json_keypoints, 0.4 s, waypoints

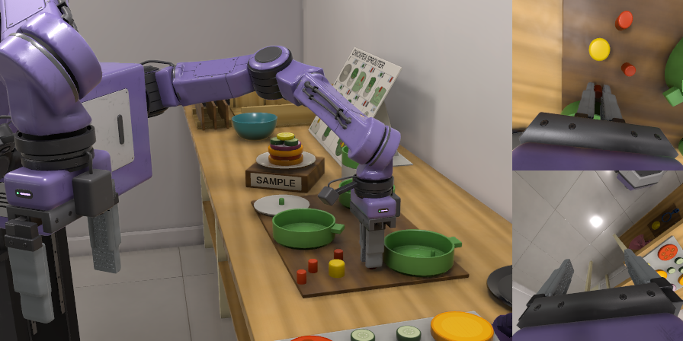R 468 -501 249, 0 0 -100, 0 100 0, 94. L 614 102 28, 0 0 -100, -58 82 0, 16. Base. Camera 867 -954 543, -39 87 -31, 92 40 -3
{"right": {"points": [467.7, -501.5, 368.6, 467.8, -558.5, 248.6, 467.7, -444.5, 248.6]}, "left": {"points": [613.5, 101.8, 147.8, 603.6, 116.2, 27.8, 624.2, 87.0, 27.9]}, "base": [0.0, 0.0, 0.000]}

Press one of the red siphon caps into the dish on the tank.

{"right": {"points": [467.9, -500.5, 367.7, 468.0, -557.5, 247.7, 468.0, -443.5, 247.7]}, "left": {"points": [613.3, 101.8, 167.8, 608.1, 109.8, 47.8, 619.7, 93.5, 47.9]}, "base": [-0.1, 0.0, 0.000]}
